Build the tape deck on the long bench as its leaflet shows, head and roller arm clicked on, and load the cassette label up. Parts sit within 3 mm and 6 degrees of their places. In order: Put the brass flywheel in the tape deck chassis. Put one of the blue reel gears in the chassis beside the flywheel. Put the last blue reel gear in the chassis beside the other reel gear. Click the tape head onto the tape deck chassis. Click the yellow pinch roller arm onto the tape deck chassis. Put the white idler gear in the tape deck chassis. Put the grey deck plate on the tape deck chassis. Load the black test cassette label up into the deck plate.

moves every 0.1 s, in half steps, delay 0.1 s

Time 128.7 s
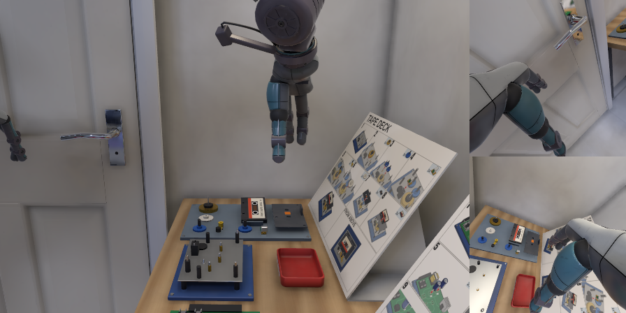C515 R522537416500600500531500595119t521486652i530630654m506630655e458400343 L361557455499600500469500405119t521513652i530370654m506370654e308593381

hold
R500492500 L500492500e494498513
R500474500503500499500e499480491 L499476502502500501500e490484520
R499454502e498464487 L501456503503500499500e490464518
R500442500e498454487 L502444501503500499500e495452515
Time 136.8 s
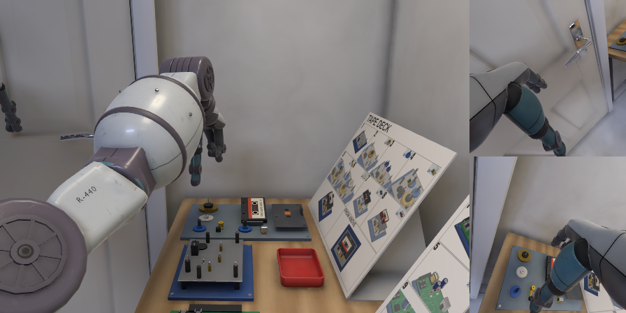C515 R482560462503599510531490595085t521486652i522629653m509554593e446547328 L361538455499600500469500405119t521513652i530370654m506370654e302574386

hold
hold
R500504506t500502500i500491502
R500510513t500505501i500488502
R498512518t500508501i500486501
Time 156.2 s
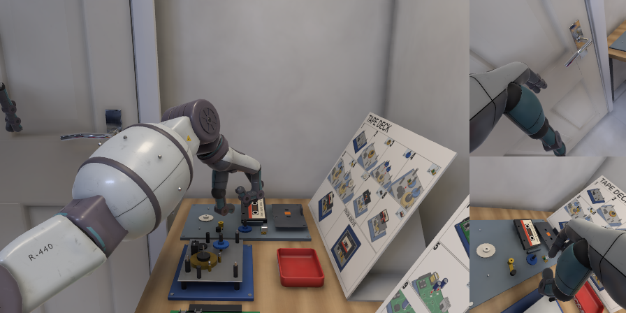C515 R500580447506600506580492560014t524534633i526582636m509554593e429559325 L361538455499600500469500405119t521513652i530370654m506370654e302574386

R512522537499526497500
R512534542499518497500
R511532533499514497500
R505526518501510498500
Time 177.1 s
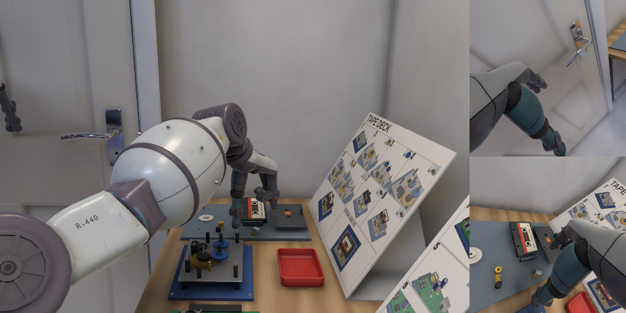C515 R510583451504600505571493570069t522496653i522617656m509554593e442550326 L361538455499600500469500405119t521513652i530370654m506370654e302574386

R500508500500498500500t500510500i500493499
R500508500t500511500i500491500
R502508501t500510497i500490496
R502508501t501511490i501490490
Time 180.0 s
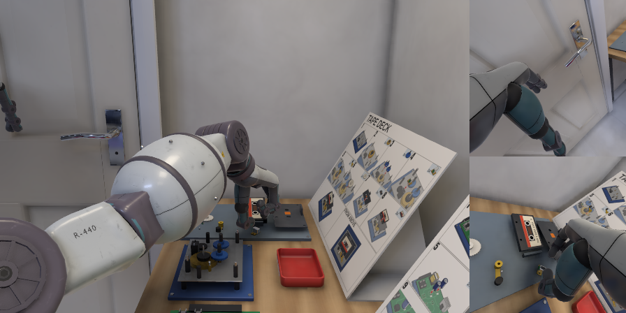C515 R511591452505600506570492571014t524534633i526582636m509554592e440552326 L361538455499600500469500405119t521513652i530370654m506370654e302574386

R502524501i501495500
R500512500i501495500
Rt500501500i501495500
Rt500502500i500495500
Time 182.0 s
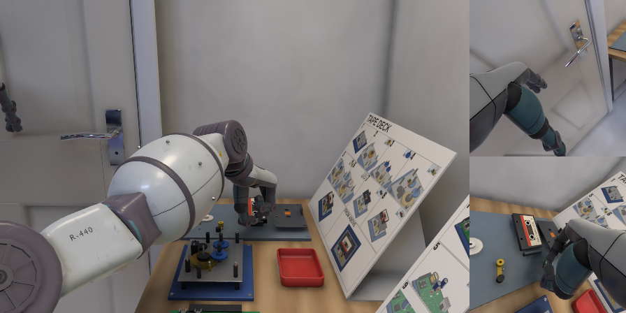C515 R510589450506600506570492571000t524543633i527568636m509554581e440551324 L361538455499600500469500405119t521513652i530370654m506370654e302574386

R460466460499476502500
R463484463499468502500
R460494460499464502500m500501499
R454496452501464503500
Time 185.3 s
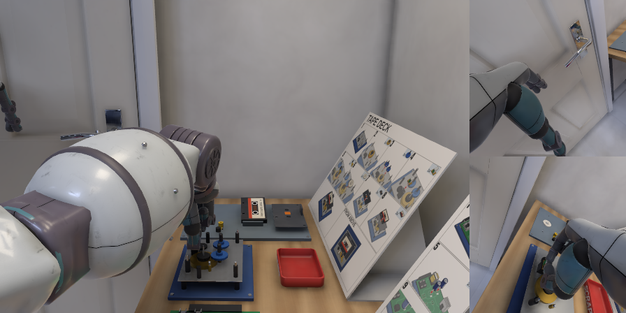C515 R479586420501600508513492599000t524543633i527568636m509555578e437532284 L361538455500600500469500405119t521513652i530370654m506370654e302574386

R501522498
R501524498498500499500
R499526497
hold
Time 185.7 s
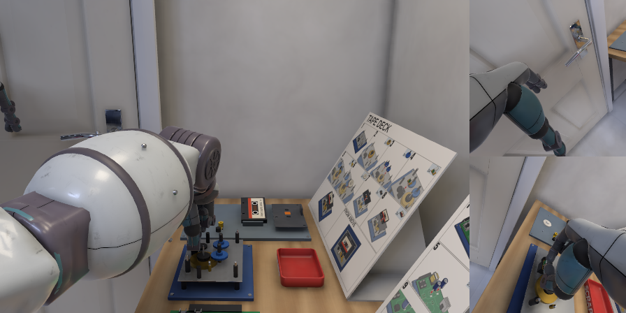C515 R479587420501600508513492599000t524543632i527568635m509555578e437532284 L361538454500600500469500405119t521513652i530370654m506370654e302574386

R501526498
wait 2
R499510497
R499496497
R500490500
R500488500
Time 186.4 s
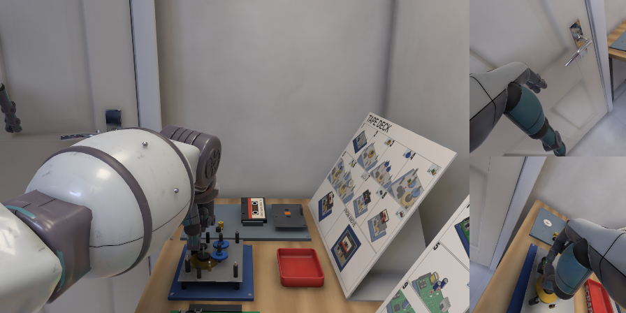C515 R479587420501600508513492599000t524543633i527568635m509555578e437531284 L361539455499600500469500405119t521513652i530370654m506370654e302574386

R500488500
hold
Rt501508496i502491495
hold
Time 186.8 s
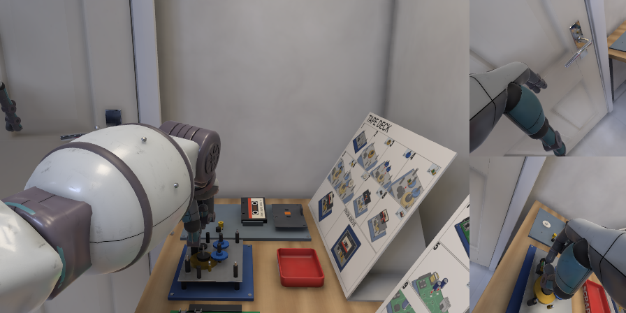C515 R479585420501600508513492599000t524543633i527568636m509555578e438531284 L361538455500600500469500405119t521513652i530370654m506370654e302574386

Rt501506497i502493496
Rt500502499i500498499
R498504499t499500500i499501500
Rt499499500
Rt500498500i500502500
Ri500502500
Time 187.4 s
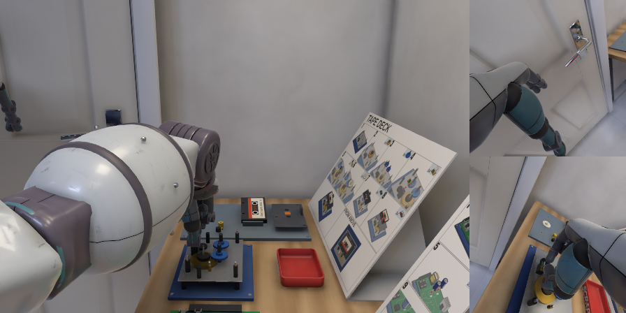C515 R479585420501600508513492599000t523543633i527569636m509555578e438531284 L361538455500600500469500405119t521513652i530370654m506370654e302574386

Rt501496500i500504500
Rt501494500i499508499m500499504
Rt500495500i499508499m500499507
R500498500t500498500i499505499m500501509
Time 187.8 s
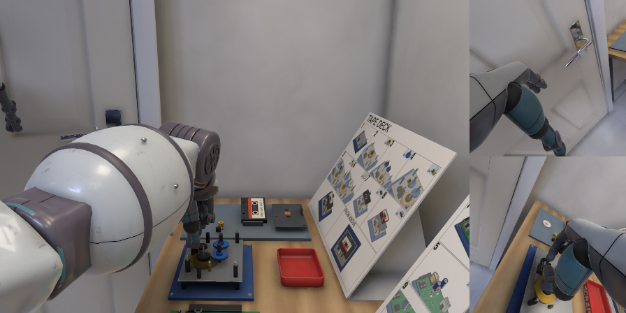C515 R479585420501600508513492599005t524539633i527573636m509555579e438531284 L361538455499600500469500405119t521513652i530370654m506370654e302574386

R502492501t500501500m500500508
R502474507t500502500m500500507
R502460513500498500500
R503470516500488500500m500500503
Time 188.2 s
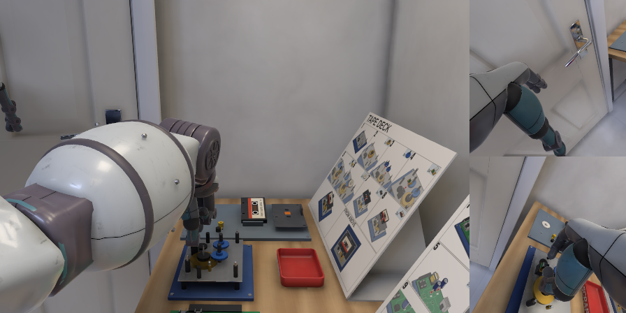C515 R479583420501600508513492599009t524538633i526578635m509554590e438530284 L361538455499600500469500405119t521513652i530370654m506370654e302574386

R503488516500478500500
R504500520500470500500
R507502525499466502500
R508502528499464502500
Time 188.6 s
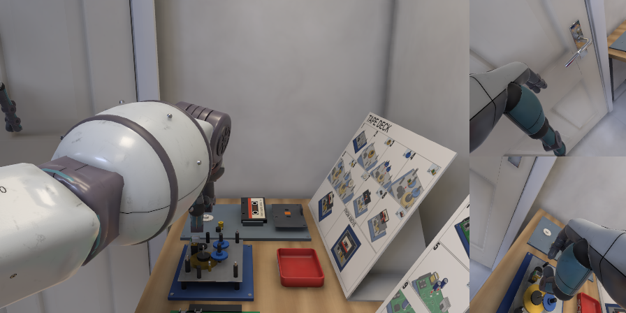C515 R480579424501600508499492600008t524538633i526578635m509554593e446525287 L361538455499600500469500405119t521513652i530370654m506370654e302574386

R508502530500464500500
R508502530500464500500
R507502531499464502500
R507502531499464502500
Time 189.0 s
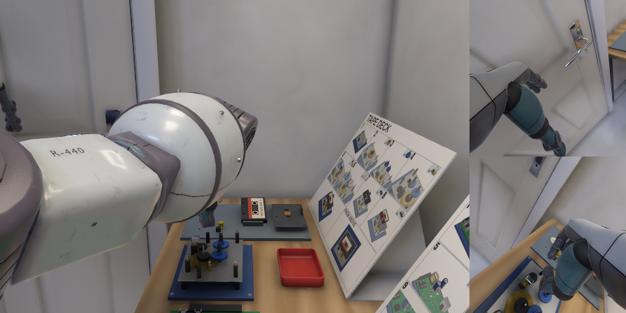C515 R482579431498600507468493595008t524538633i526578635m509554593e458519299 L361538455499600500469500405119t521513652i530370654m506370654e302574386

R507502531500464500500
R505502531500466500500
R505500531499466502500
R505502531499464502500
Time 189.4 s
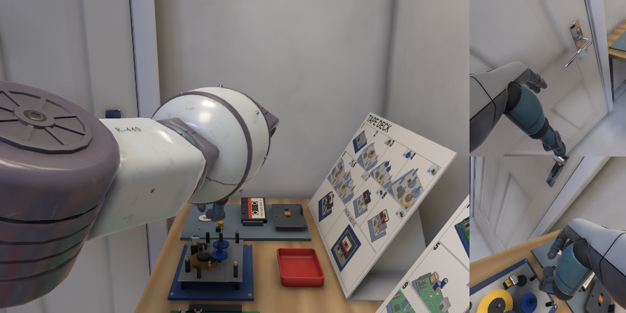C515 R483580437497600507447493585008t524538633i526578635m509554593e463519309 L361538455499600500469500405119t521513652i530370654m506370654e302574386

R507502531500464500500
R507502531500464500500
R507502531498464499500
R506502527498466499500
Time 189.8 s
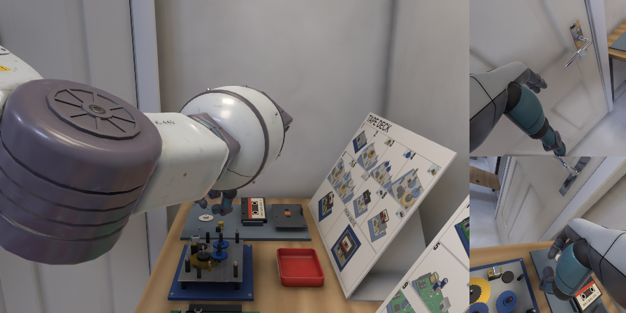C515 R484580444494600506426492567008t524538633i526578635m509554593e467520324 L361538455499600501469500405119t521513652i530370654m506370654e302574386

R503502524498466499500
R502502521500464500500
R504502522500464500500
R504504520498464499500
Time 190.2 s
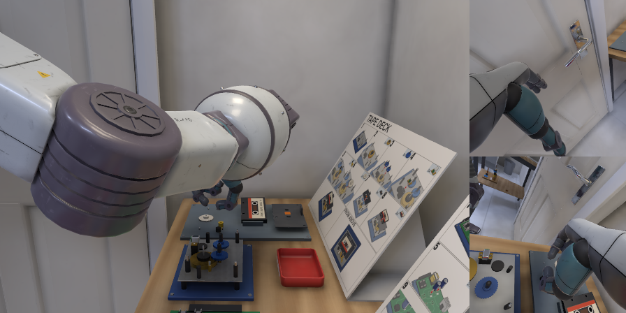C515 R485580449493600504411492545008t524538633i526578635m509554593e469522339 L361538455499600500469500405119t521513652i530370654m506370654e302574386

R504506522498466499500
R505512531498468499500
R506522542498470499500
R507534540498474499500
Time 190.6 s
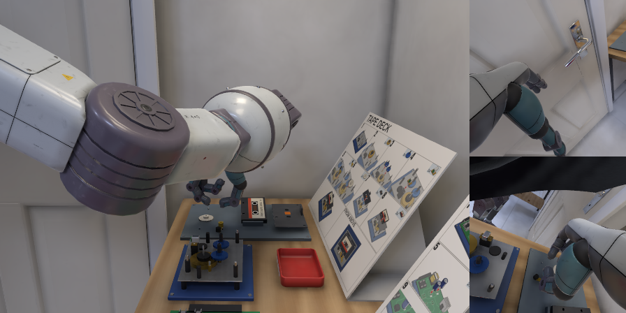C515 R486582454492600502402492521008t524538633i526578635m509554593e468523354 L361538455499600501469500405119t521513652i530370654m506370654e302574386

R505540531499480497500
R503534518499484497500
R501520509499490497500
R501510504499496497500
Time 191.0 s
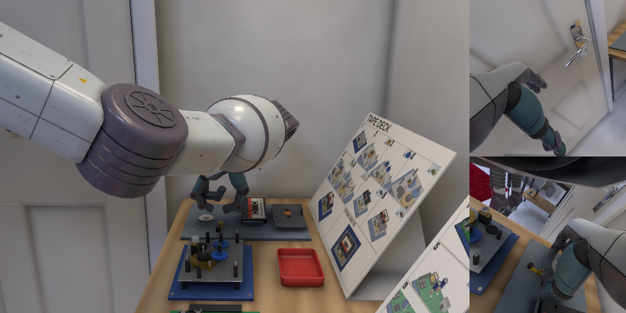C515 R487589461492600500400492504008t524538633i526578635m509554593e465524369 L361538455499600500469500405119t521513652i530370654m506370654e302574386

hold
R498500499500500500500
hold
R501504498
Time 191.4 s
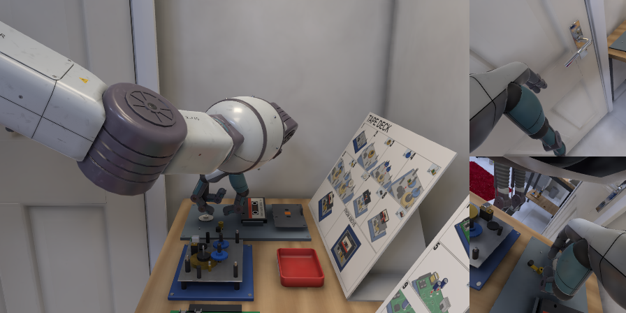C515 R488590461493600500400493502008t524538633i526578635m509554593e465524371 L361538455499600500469500405119t521513652i530370654m506370654e302574386

R503520499501500498500
R501534496
R501536498
R503526499
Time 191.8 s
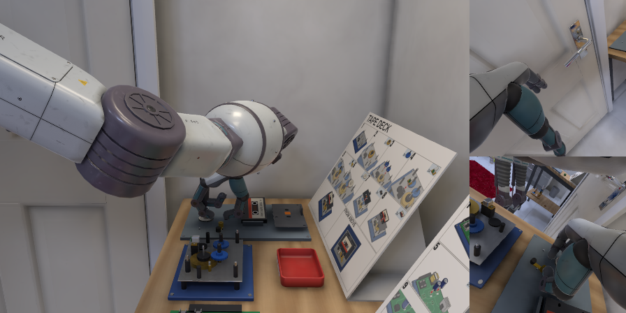C515 R488595461493600500400493502008t524538633i526578635m509554593e464526371 L361538455499600500469500405119t521513652i530370654m506370654e302574386

R500514500
hold
hold
hold
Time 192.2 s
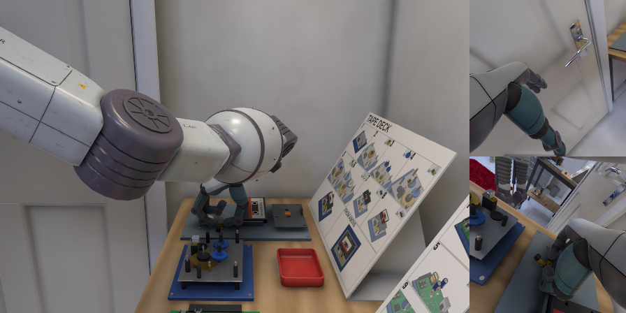C515 R488597461493600500400493502008t524539633i526578635m509554593e463527372 L361538455499600500469500405119t521513652i530370654m506370654e302574386

Rt500503500i501497500
Rt500504500i501495500
Rt500504500
Rt500503500i500495500
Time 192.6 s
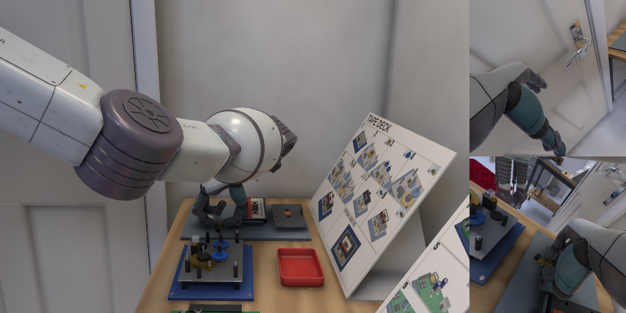C515 R488597461493600500400493502002t524542633i527574635m509554593e463527372 L361538455499600500469500405119t521513652i530370654m506370654e302574386

Rt500503500i500495500
Rt500498500i499500500
Rt500501499i500499499m500500499
Rt501503498i501497498m500500496
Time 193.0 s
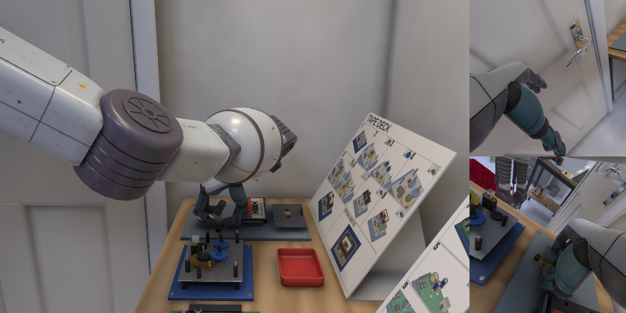C515 R488597461493600500400493502002t524542633i527573635m509554593e463527372 L361538455499600500469500405119t521513652i530370654m506370654e302574386

Rt501506497i501495497
Rm500500496
Rt501506498i501495498m500500496
Rt500505498m500500496
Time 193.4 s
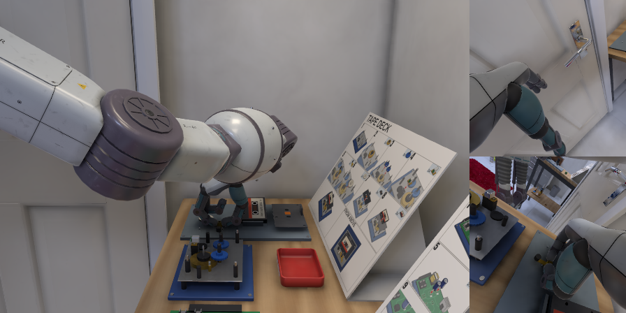C515 R488597461493600500400493502000t525543632i527571634m509555588e463527372 L361538455499600500469500405119t521513652i530370654m506370654e302574386

Rm500500496
Rm500500496
Rt501505498m500500496
hold
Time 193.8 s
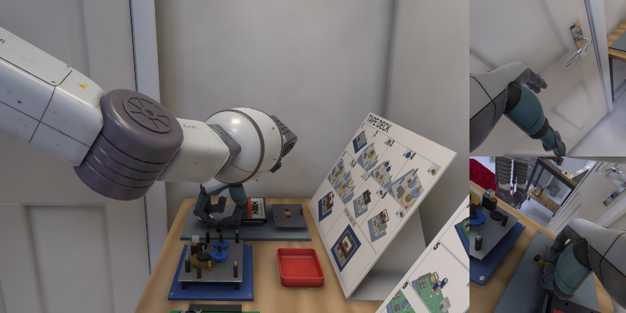C515 R488597461493600500400493502000t524544632i527571635m509555583e463527372 L361538455499600500469500405119t521513652i530370654m506370654e302574386

Ri501494498m500501497
hold
hold
R501484498
R501470496500502500500
